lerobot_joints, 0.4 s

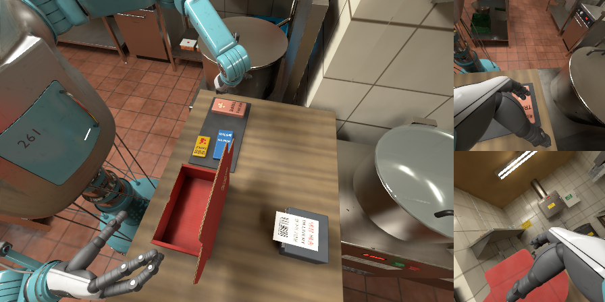R joints -10 33 -3 135 34 -14 72, 435 -170 273, 47 88 -7, 85 -43 32, 96, tips 15 -12 123, 21 106 124, 4 106 125. L joints 102 38 -118 83 84 -96 -107, 499 393 150, 38 68 -63, 81 8 58, 90, tips 15 5 124, 21 -99 126, 4 -99 126. Torso joints 363. Camera 605 -188 649, -12 50 -85, 97 23 -1
{"right_j1.pos": -10.4, "right_j2.pos": 33.5, "right_j3.pos": -2.8, "right_j4.pos": 134.9, "right_j5.pos": 33.9, "right_j6.pos": -13.7, "right_j7.pos": 72.4, "right_grip.pos": 100, "right_thumb_x.pos": 15.0, "right_thumb_y.pos": -12.0, "right_thumb_z.pos": 123.1, "right_index_x.pos": 21.2, "right_index_y.pos": 105.6, "right_index_z.pos": 124.3, "right_middle_x.pos": 4.0, "right_middle_y.pos": 106.3, "right_middle_z.pos": 125.3, "left_j1.pos": 101.7, "left_j2.pos": 38.4, "left_j3.pos": -118.0, "left_j4.pos": 83.0, "left_j5.pos": 84.2, "left_j6.pos": -95.5, "left_j7.pos": -106.6, "left_grip.pos": 93, "left_thumb_x.pos": 15.2, "left_thumb_y.pos": 5.4, "left_thumb_z.pos": 124.4, "left_index_x.pos": 21.1, "left_index_y.pos": -99.1, "left_index_z.pos": 125.5, "left_middle_x.pos": 4.2, "left_middle_y.pos": -99.4, "left_middle_z.pos": 125.5, "t1.pos": 363.5}

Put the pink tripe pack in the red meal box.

{"right_j1.pos": -10.4, "right_j2.pos": 33.5, "right_j3.pos": -2.8, "right_j4.pos": 134.8, "right_j5.pos": 33.9, "right_j6.pos": -13.7, "right_j7.pos": 72.4, "right_grip.pos": 100, "right_thumb_x.pos": 15.0, "right_thumb_y.pos": -12.0, "right_thumb_z.pos": 123.1, "right_index_x.pos": 21.2, "right_index_y.pos": 105.6, "right_index_z.pos": 124.3, "right_middle_x.pos": 4.0, "right_middle_y.pos": 106.3, "right_middle_z.pos": 125.3, "left_j1.pos": 95.8, "left_j2.pos": 44.9, "left_j3.pos": -109.3, "left_j4.pos": 72.3, "left_j5.pos": 97.0, "left_j6.pos": -89.2, "left_j7.pos": -104.0, "left_grip.pos": 94, "left_thumb_x.pos": 15.4, "left_thumb_y.pos": 5.7, "left_thumb_z.pos": 124.4, "left_index_x.pos": 21.1, "left_index_y.pos": -99.3, "left_index_z.pos": 125.0, "left_middle_x.pos": 4.1, "left_middle_y.pos": -99.6, "left_middle_z.pos": 125.5, "t1.pos": 363.5}
